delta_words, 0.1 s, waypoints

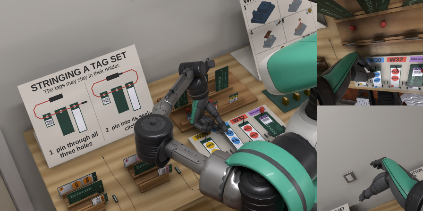R 186 671 1222, -92 34 21, 10 -31 94, 96, tips 15 -12 123, 21 106 124, 4 106 125, -13 107 122, -28 104 102. L 124 1106 1044, 68 55 -48, 53 -83 -19, 0, tips 14 -37 126, 16 -53 126, 7 -44 65, -10 -41 58, -22 -42 52. Camera 1995, -5 69 73, 100 7 0

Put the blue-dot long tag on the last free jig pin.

R right 0 tipaway 0 L near 1 cw 1 tipleft 1t500502499i500498500m500500500r500500500l501501501
